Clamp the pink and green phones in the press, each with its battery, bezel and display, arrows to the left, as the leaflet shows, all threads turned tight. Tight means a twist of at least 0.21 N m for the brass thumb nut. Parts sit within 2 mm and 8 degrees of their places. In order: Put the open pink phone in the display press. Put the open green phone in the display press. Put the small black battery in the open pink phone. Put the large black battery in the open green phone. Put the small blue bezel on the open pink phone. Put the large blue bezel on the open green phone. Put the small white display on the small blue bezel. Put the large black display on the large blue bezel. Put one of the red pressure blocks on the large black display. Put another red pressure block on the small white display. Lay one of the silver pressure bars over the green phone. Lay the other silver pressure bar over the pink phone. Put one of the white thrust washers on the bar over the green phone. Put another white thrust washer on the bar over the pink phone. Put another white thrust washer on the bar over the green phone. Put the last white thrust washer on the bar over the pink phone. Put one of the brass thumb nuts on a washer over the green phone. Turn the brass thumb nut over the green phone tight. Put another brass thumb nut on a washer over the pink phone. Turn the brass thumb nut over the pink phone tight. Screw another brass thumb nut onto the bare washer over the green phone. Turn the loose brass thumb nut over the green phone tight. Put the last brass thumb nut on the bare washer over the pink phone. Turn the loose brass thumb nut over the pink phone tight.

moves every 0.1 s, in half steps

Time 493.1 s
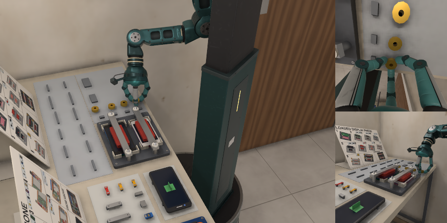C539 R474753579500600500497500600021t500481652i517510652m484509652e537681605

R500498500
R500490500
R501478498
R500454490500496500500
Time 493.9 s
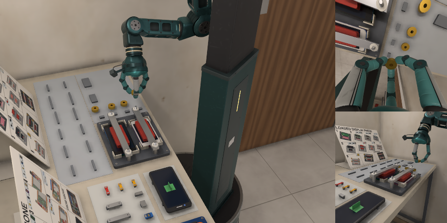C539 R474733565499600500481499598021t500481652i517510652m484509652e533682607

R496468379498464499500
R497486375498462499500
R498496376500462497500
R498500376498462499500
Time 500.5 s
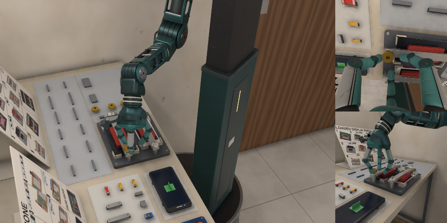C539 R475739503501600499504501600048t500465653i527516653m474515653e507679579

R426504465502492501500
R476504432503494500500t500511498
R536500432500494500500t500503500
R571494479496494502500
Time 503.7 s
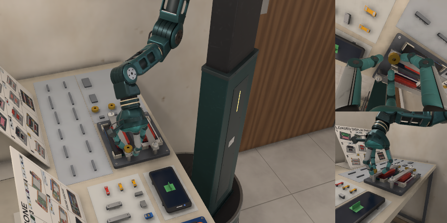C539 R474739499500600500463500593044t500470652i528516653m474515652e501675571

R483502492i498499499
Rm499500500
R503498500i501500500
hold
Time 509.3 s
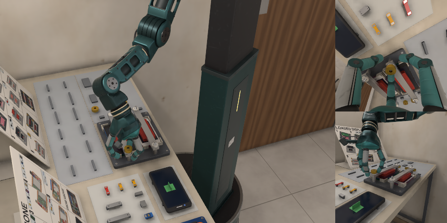C539 R474740493501600501421500562047t500471652i526515653m468518654e494667559

R491496538499500502500t500499500m507496499
R474498531m502499500
hold
R494504498
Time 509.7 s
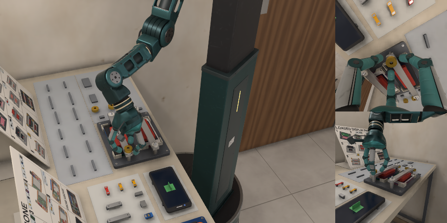C539 R472740498500600500421500562043t500470652i526515653m474515653e494669563

hold
Rt500503500i497498500m503498500
Rt500505500i495497500m505497500
Rt500505500
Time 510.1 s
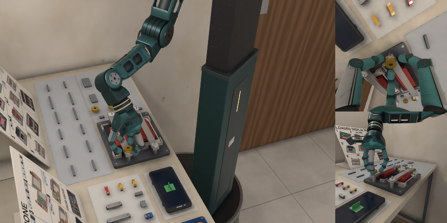C539 R472740498500600500421500562038t500472652i524514653m476514653e494669563

Rt500505500i495497500m505497500
Rt500505500i495497500m505497500
Rt500505500i495497500m505497500
Rt500501500i495497500m505497500
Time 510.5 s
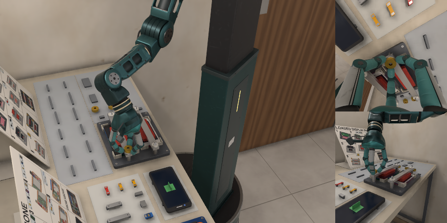C539 R472740498500600500421500562026t500478653i518511653m482510653e494669563

Rt500499500i499500500m505497500
Rm503499499
Rt500511496i487492493m511493494
Rt500519491i477487486m520488486
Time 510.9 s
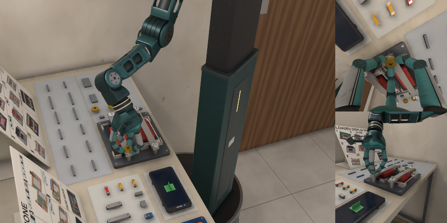C539 R472740498500600500421500562023t500478653i518510653m485508653e494669563

Rt500518492i479488488m519489488
Rt500519491i477487486m521488486
Rt500521490i474485484m524486484
Rt500523488i472484481m526485481
R500500500t500526486i469482478m529483478
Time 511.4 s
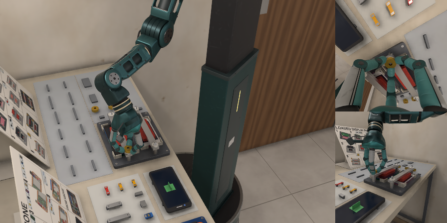C539 R472740498500600500421500562020t500479652i516509652m486508652e494669563

hold
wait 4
R501502498
hold
hold
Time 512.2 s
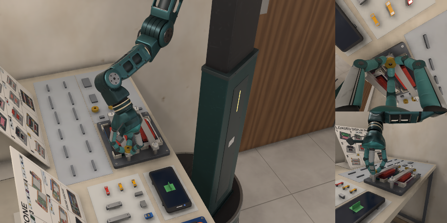C539 R472740498500600500422500562020t500479652i516509652m486508652e494669563

R501502498500504500500
R501502498500526500500
R501502498500552500500
R500502500500574500500
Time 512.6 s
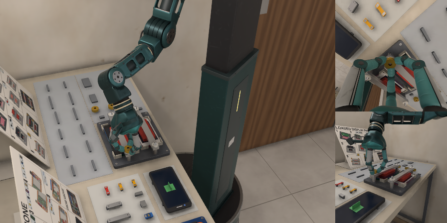C539 R472740498500600500440500580019t500479652i515509652m486508651e496671566

R501502498500586500500i471484480m528483479
R501502498499592502500
R501500498499590502500
R500500497499572502500
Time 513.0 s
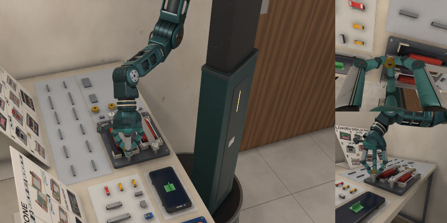C539 R473740498500600500498500600019t500478652i514508652m487508651e503676573

R498500496499548502500
R496500495499526502500t500527485i472485480m527483480
hold
Rm527483480
Rm527483480
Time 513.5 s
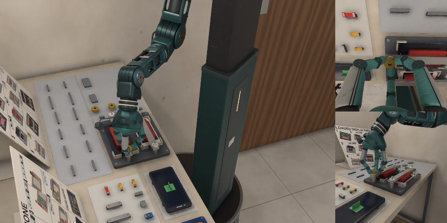C539 R473740498500600500513500599019t500478652i514508652m487508651e505677574

Rt500521490i478488487m521487486
Rt500507497i492496496m508495496
Rt500499500i501500500m499500500
Rt500499500
Rt500499500i501501500m499500500
Rt500498500i502501500m500500499
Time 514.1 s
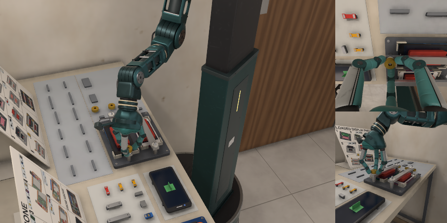C539 R472740498500600500514500599025t500476653i516509652m483510653e505677574

Rt500494500i506504500m496503499
Rt500495500i508505500m493504499
Rt500498500i506503500m492504500
Rm496503501
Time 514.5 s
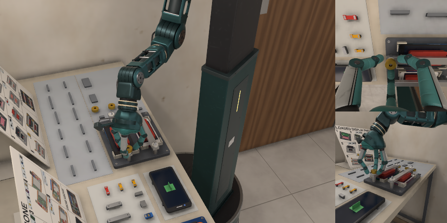C539 R472740498500600500514500599038t500471653i523513652m477513652e505677574

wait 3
Rm501500500
R502502501
hold
hold
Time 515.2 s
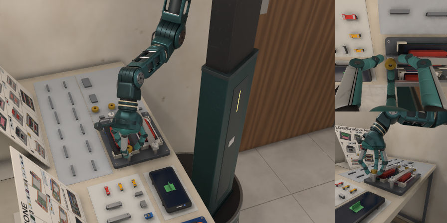C539 R472741498500600500514500599039t500472653i524514652m476514653e505677574

hold
R499480504
R498462516
R492468547501496498500
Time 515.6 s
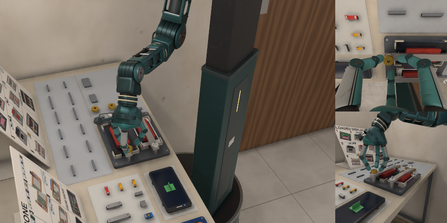C539 R472736500500600499514501599039t500472653i524514652m476514653e505677576

R490486580501494498500
R487498608500492500500
R483500625500492500500
R483500632502492501500
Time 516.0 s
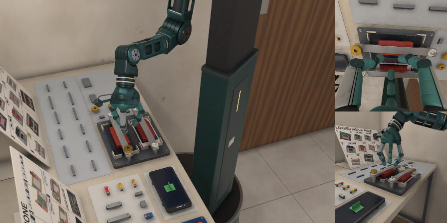C539 R469735524500600499508501600039t500472653i524514652m476514653e511682591

R483500630503492500500
R483502630503492500500
R483502630501492498500
R483504630503490500500
